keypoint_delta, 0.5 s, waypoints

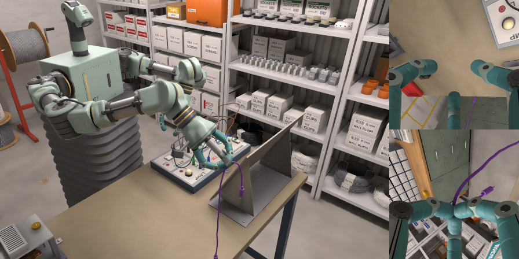R 82 458 603, 67 67 -31, -13 52 84, 0, tips 0 -8 134, 7 4 134, -6 4 134. L -89 564 963, -29 90 -32, 58 43 69, 49, tips 0 33 147, 29 -16 146, -29 -16 146. Base. Camera 841, -1 50 86, 100 1 0

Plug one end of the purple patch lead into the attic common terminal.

R470355550502501508503499510t500506496i491495493m510494493 L501501490497498494498501504t500500500i500500500m501500500 B500500500
